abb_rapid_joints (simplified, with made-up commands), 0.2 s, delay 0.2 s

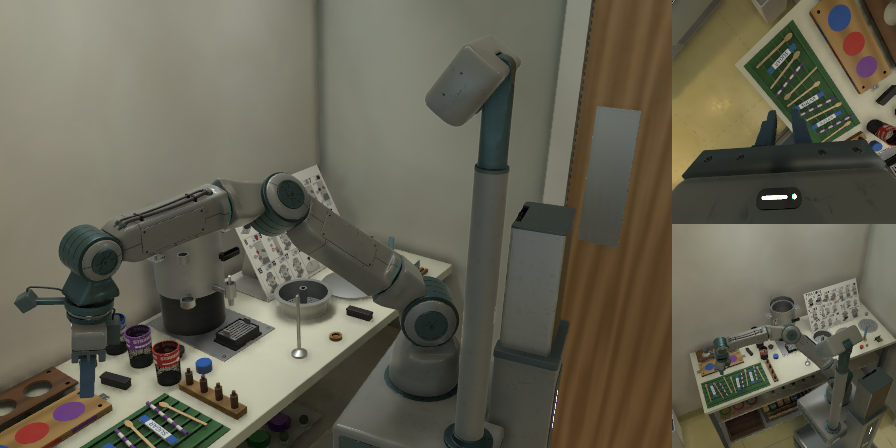R joints -27 47 57 62 -42 80 29, 446 519 235, 12 12 -99, 72 -69 0, 20. Torso joints 420. Base. Camera -272 1098 842, 41 -83 -38, -90 -44 -1
MoveAbsJ [-27.0,46.6,56.6,62.0,-42.1,79.6,29.0], v10, fine, tool0;
g_MoveTo 20.3;
Set_torso [419.9];
Set_base [0.0,0.0,0.0];

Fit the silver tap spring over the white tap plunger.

MoveAbsJ [-24.7,45.9,56.9,63.9,-41.5,78.7,28.2], v50, fine, tool0;
